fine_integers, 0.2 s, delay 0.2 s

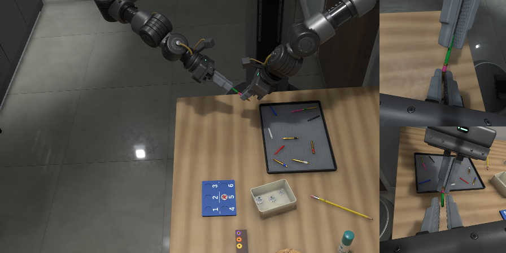R 534 -89 149, 14 81 -57, 91 12 39, 13. L 544 -33 121, -10 -57 -82, -98 17 0, 6. Camera 1509 87 1106, -62 -21 -75, -20 97 -10
53443,-8870,14865,-14423,-20154,-11644,1276,54386,-3297,12092,16842,-20074,5313,585

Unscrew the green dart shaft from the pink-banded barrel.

53429,-8905,14843,-20086,-10814,-7353,1275,54370,-3303,12101,16842,-20076,5316,0
